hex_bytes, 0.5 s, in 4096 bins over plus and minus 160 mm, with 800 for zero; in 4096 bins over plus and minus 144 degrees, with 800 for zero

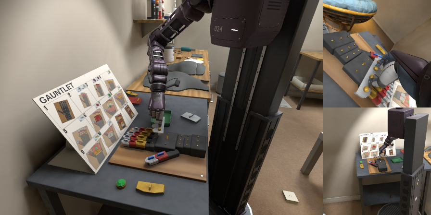R 1 372 583, 1 100 0, -5 0 -100, 23, tips 12 14 104, 12 63 105, 6 38 53, -9 35 48, -18 34 43. Base. Camera 478, 1 47 88, 100 -2 0

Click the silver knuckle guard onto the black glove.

7368C594A7FC802856E75800800800800800800800800800800800800800800800800800800
